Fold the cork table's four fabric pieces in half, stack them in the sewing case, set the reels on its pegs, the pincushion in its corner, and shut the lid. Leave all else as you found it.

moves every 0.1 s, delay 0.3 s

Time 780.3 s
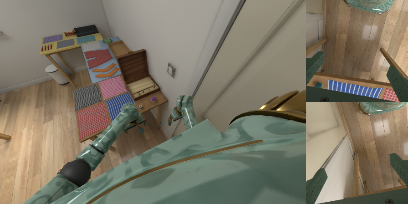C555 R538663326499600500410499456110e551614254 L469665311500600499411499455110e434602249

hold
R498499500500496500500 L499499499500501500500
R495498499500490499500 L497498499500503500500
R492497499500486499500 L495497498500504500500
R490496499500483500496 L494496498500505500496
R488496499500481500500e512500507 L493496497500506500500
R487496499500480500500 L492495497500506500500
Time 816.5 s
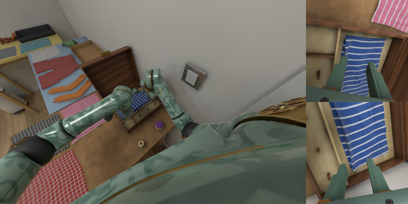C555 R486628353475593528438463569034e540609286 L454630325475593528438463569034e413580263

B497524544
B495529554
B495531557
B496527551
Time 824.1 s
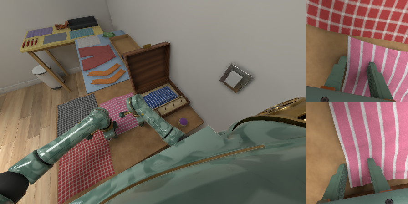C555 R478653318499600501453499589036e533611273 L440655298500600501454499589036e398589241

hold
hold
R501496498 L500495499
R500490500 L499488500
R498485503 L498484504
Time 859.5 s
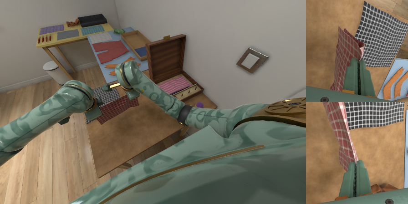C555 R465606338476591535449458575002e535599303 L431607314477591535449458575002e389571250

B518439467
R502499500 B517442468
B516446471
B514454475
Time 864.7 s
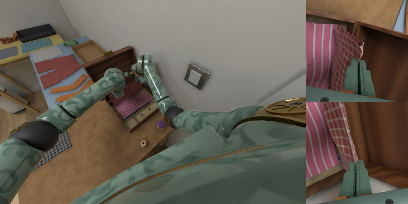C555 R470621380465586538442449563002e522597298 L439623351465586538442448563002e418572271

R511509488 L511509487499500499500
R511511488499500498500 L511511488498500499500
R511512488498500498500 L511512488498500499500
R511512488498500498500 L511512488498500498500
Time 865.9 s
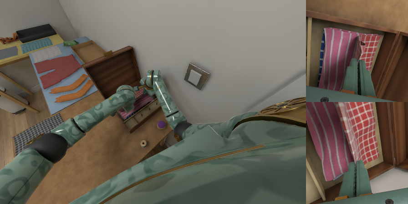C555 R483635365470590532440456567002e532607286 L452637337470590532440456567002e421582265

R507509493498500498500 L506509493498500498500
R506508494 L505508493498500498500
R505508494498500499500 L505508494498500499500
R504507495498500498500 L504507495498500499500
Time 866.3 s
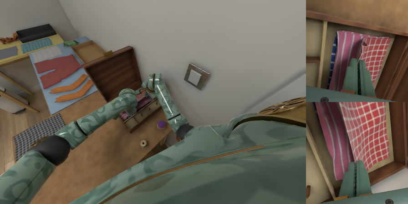C555 R486640362472591530439459568002e535609283 L455641333472591531439459567002e422584264

R503504497 L502504497
hold
L500500499
hold
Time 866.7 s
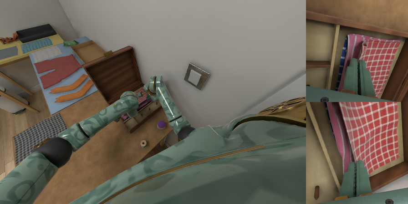C555 R488643359475593528438462569002e536610282 L457645331474593528438462569002e423585263

R500499500500500500510 L500499500500500500510
R500499500500500500507 L500499500500500500507
hold
hold
R500499500500500500505 L500499499500500500506
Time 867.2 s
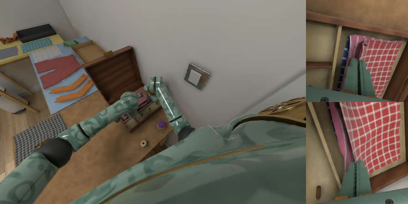C555 R489644359475593527438463569012e536610282 L458645331475593527438463569011e423585263

hold
R501499499500500500505 L501499499500500500504
R501498499 L501498499
R501498499500500500504 L501497499500500500504
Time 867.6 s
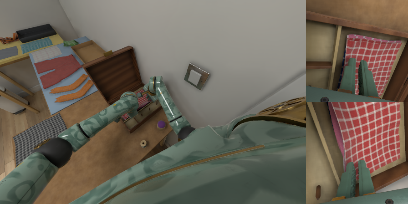C555 R489643359475593527438463569012e536610282 L457645331475593527438463569013e423586263

R500497499 L500497499
R500495499 L500496499
R501493498 L501493498
R501492498500500500505 L501491498500500499505
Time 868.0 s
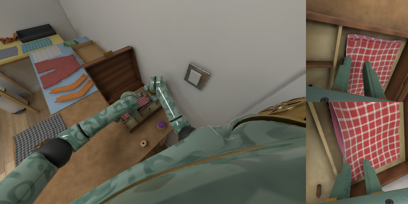C555 R489643359475593527438463569021e537610282 L458644330475593527438463569021e422585263

R501491498499500499500 L500491498499500499500e495495502
R500489498499500499503 L500490498499500499503
R499488498 L498489499
R498488497499501499500 L497488498499501499500
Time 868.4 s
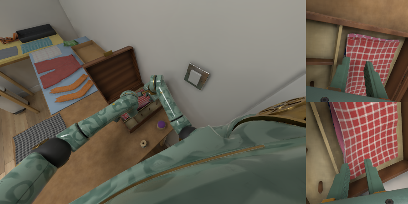C555 R489640358475593527438463569026e537609283 L458641330475593527438463569026e421584263

R496487496498502499500 L495486497498502499500
R495485495498502499505 L493485496498502499505
R494483493498502498500 L491484496498503499500
R493482492498503498500 L490482496498504498500
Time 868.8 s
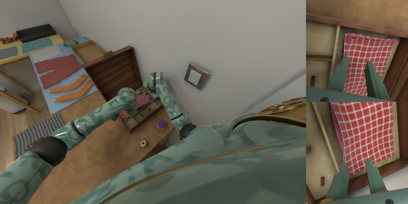C555 R489636357477594526438465570029e538609285 L457637329477594526437465570029e419583263

R492481491498504498500 L488481495498504498500
R492482491498504499500 L488482495498504499500
R495488494499503499500 L493488497
R499496498499501500503 L498496499499500500503
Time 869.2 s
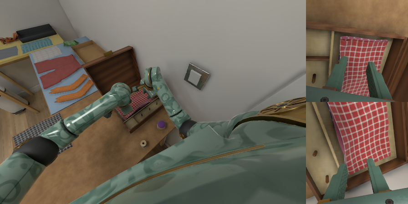C555 R486628354480595524440469574034e537607290 L453629327481595524441469574034e412580262

hold
R500500500500500500500 L501500500500500500500
hold
hold
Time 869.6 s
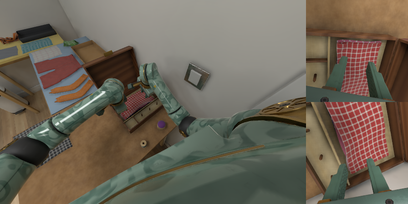C555 R484624352482596523442471576035e537606292 L450625326482596523442471576037e410579262

hold
hold
hold
hold
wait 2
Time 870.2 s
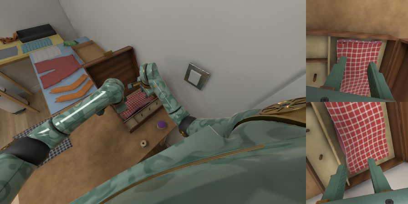C555 R484624352482596523442471576037e537606292 L450625326482596523442471576037e410579262

B500503503
B499510511
R498499499 B498520522
R497499498 B496531533
B495539542
B494546550
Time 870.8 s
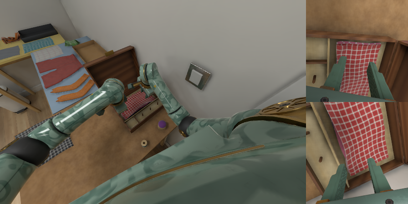C555 R484624352482596523443471576037e536606292 L450625326482596523442471576037e409579262

B494550555
B493551556
B493550555
B494547551
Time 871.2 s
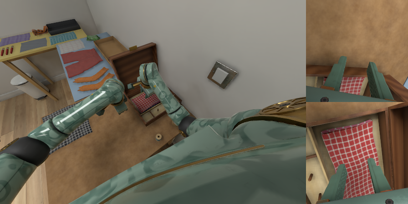C555 R484624352482596523442471576037e533606291 L450625326482596523442471576037e406579258

B495542545
B496535537
B497525528
B499515516
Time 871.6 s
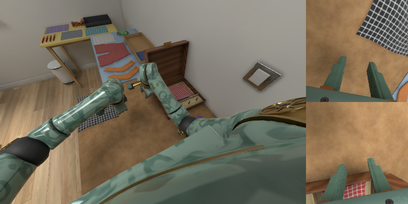C555 R484624352482596523442471576037e535606292 L451625326482596523442471576037e408579260

hold
hold
hold
hold
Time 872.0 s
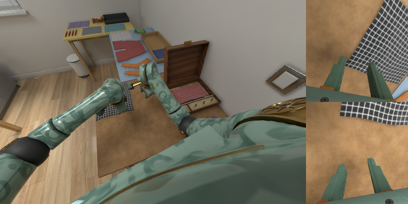C555 R484624352483596524442471576037e538606293 L451625326482596523442471576037e411579263

hold
hold
hold
L500499500
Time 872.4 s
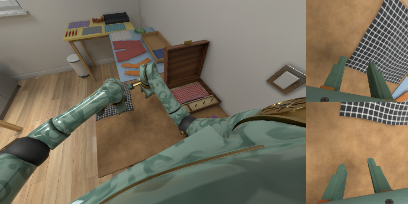C555 R484624352482596523442471576037e537606292 L450625326482596523442471576037e410579262

hold
hold
R493503497498502499500 L491503500499502499500
R487506494497504497500 L482507499497504497500
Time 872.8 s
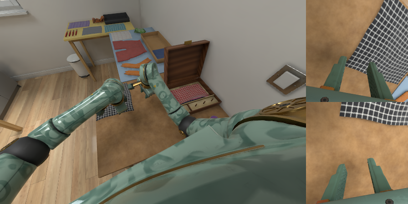C555 R484624352482596523442471576037e537606292 L450625326482596523442471576037e410579262

R483507493497505497500 L478509499496505497500
R483507493496505497500 L479508499496505497500
R484507493496505498500 L480507500496505497500
R484508493496505498500 L480507500496505498500
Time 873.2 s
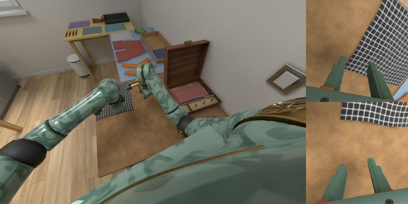C555 R480626351486597521445475579037e533605292 L445627326485597521445474579037e406579259

R483508493496505498500 L479508500496505498500
R483507493496505498500 L479508500496505498500
R484507493496505498500 L480507500496505498500
R484507493496505498500 L480507500496506498500
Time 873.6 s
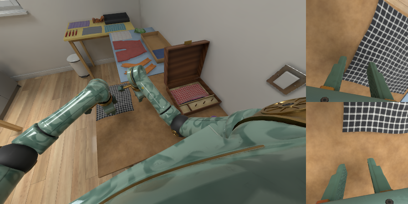C555 R473629348491598515450482585037e525602292 L436631326491598516450482585037e402579256

R483507492496505498500 L480507500496506498500
R483508492496505498500 L480508500496505498500
R483508493496505498500 L480508500496505498500
R483508492496505498500e485489503 L480507500495505498500
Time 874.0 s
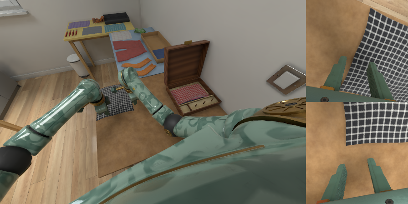C555 R466632345495599510456488589037e520600292 L428634326495599511456488589037e400578255

R482507493496505499500e489489507 L481507500495505498500
R484506493496505499500e490489507 L482507500496505499500
R491504496497503499500e494493504 L489504500
R497501499499501500500
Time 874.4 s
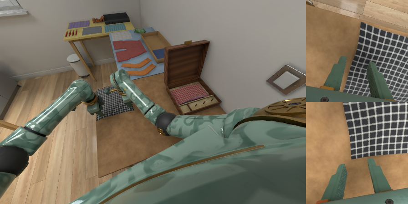C555 R459636342499600504463496593037e512596292 L419638326499600504463496593037e399578255

L500500499500500500500
hold
hold
hold
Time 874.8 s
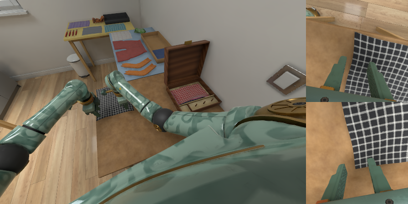C555 R454638340500600500468500595037e509592294 L414639326500600500467500595037e400577256

hold
R501499499 L501499500
hold
R501500500
R501500500
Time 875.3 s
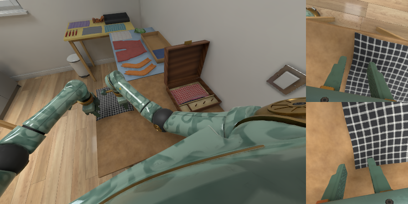C555 R454638340500600500468500595037e509592294 L414640326500600500467500595037e399577256

hold
hold
R500504500 L500504500
R500509501 L499509501
R499513502 L499513502
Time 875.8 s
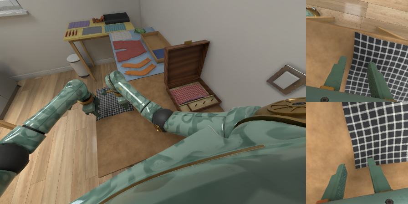C555 R454638340500600500467500595037e509593294 L414639326500600500467500595037e400577256

R499514503 L499515503
R499516503 L500516503
R499517503 L500517503
R499517503 L500517503
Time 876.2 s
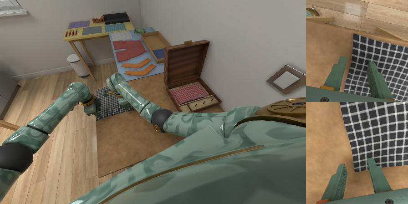C555 R454644341500600500468501595037e508592293 L414645327500600500467500595037e402578257

R499515503 L500516503
R499513503 L500513502
R499510502 L499510501
R500505501
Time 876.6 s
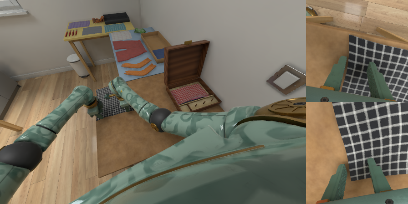C555 R454650343500600499468501595037e507591293 L413652328500600500467500595037e405580258

R500503500500499500497 L500501500
R500503500500499500500 L500502501500499500497
R501503499
hold
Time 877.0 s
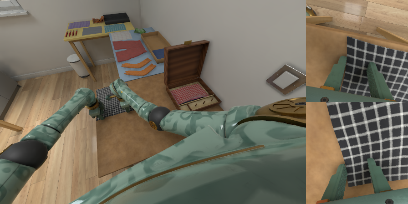C555 R453653344500600500468500595036e505589294 L413655329500600500467500595037e408580260

hold
R502503496 L501501496
R504503492500500500503e508510496 L503501492
R506503488e512513494 L505501489500500500503
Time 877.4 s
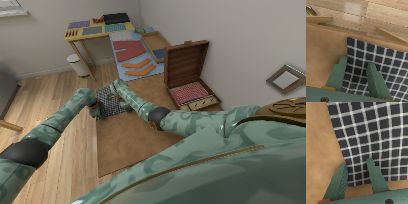C555 R453653344500600500467500594034e506589294 L413655329500600500467500594035e408580260

R507503485e512514493 L506501486
R508502483e514514493 L507501484
R508502481e516514493 L506501483
R509502480e516514492 L507501482
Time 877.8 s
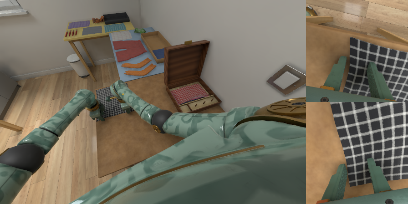C555 R455653341500600501467499594036e508592292 L415655326500600500467500594037e406582257

R509502479 L508501480
R509502479 L508501479
R510502478 L508501479
R510502478 L509501478
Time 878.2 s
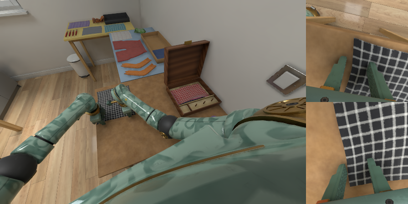C555 R458653334500600501467499594036e515598289 L418655319500600501467499594037e402584251

R510502478 L509501477
R510502477 L509501477
R510502477 L509501478
R510502477 L509501478
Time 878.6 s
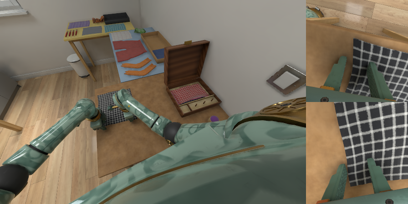C555 R461653325500600501467499594036e520604284 L421655311500600501467499594037e398586244

R510502477 L509501478
R510502478 L509501479
R509502479 L508501480
R509502481 L508501481
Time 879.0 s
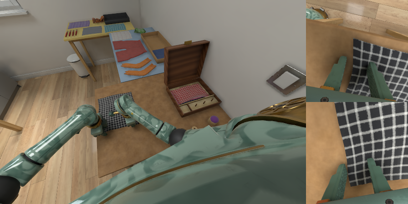C555 R465653316500600501467499594036e526607278 L425655302500600501467499594037e395588238

R508502481 L508501482
R508502483 L507501483
R507501484 L506501484
R506501486 L505501487
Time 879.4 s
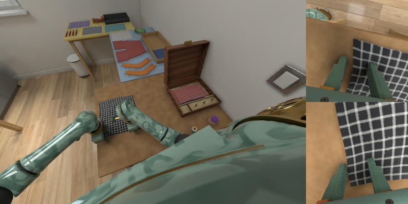C555 R468653309500600501467499594036e531610274 L428655294500600501467499594037e393589233

R505501489 L504501489
R503501493 L503501493
hold
hold
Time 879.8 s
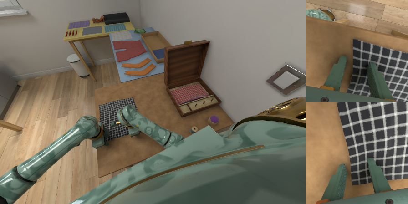C555 R471654303500600501467499594037e535612270 L431655289500600501467499594037e391589229

R501495499 L500495499
R500489500e502499513 L500489500
R499484503 L498484504500500500500
R499484505 L498484506
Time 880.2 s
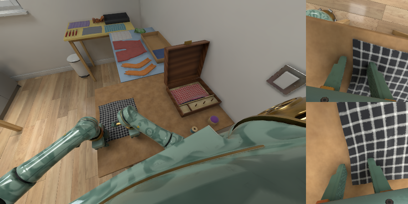C555 R471653302500600500467499594037e535612269 L431655288500600500467500594037e391589229

R497483509 L497483509
R496481513 L496481512
R494480517 L495480517
R493481521 L493480521
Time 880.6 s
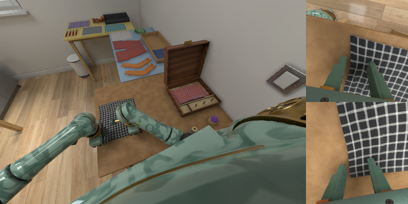C555 R471646305500600500467500594037e535610278 L430647291500600500467500594037e389586231

R493485523 L493484523
R493489522 L493489523
R493494521 L493494522
R493498521 L494498521
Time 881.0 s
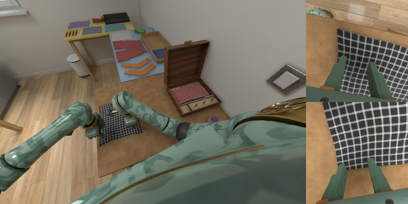C555 R468639312500600500467500594037e533607286 L428640298500600500467500594037e389583236

R493500521 L494500521
R493500522 L493500521
R494500522 L493499522
R494499520 L494499521
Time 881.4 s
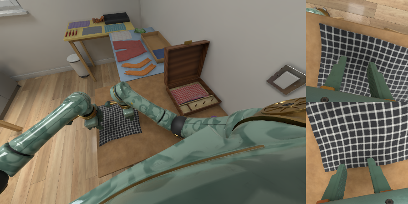C555 R465637323500600500467500594037e527603292 L424638309500600500467500594037e392580245

R496499512 L497500513
R498499504 L499499504
hold
hold
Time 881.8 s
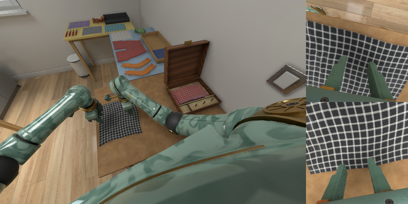C555 R462637331500600500467500594037e523600294 L422638317500600499467501594037e395579249

R501504499 L500504500
R500508500500501500500 L500508500
R500511500 L500511500500501500500
R500513499 L500513500
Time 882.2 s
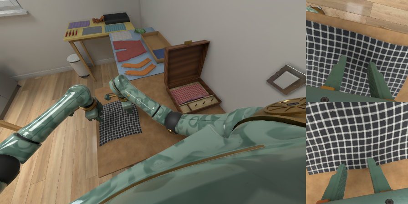C555 R462637331500600500467500594037e522600294 L422639317500600500467500594037e396579250

R499514499 L500515501
R499516499 L500515501
R500516499500501500500 L500515501
R500516499 L500516500
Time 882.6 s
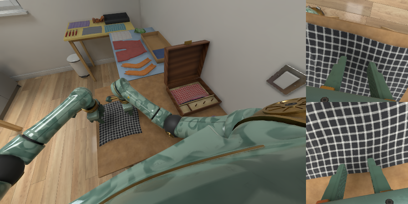C555 R462642331500600500467500595037e521601291 L421643317500600500468500595037e397581250

R500515500 L500516500500501500500
R500514500 L500514500
R499511499 L500511500
R499508499 L500508500
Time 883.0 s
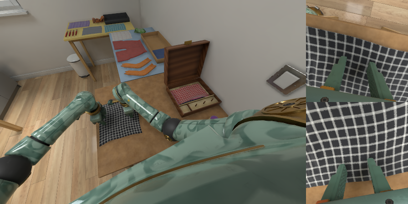C555 R461649331500600500468500595037e519601288 L421651318500600500468500595037e400583250

R500504500 L500504500
hold
L500501500500500500497
R501502500500500500491 L500501500500500500490
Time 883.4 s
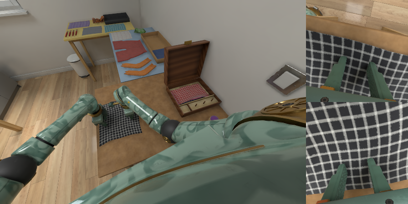C555 R461653331500600500468500595037e518602286 L421655318500600500468500595037e401585250

L500501500500500500495
L500501500500500500504
R501502500500500500503
R501502500500500500497 L500501499500500500492
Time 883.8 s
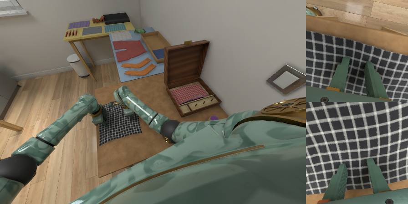C555 R461653331500600500469500595028e518602286 L421655318500600500468500595029e402585250

hold
hold
L500501500500500500503
R501502500500500499492 L500501500500500500496
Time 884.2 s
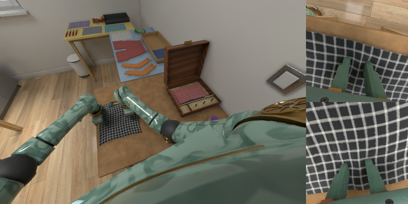C555 R461653331499600500469500595026e518602286 L421655318500600500468500595023e402585250

hold
hold
hold
R501502500500500500496 L500501500500500500494
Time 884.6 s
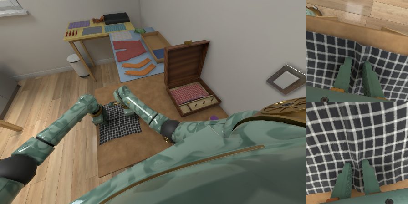C555 R461653331500600500469500595018e518602286 L421655318500600500468500595020e402585250

hold
hold
R501502500500500500494 L500501500500500500496
hold
hold
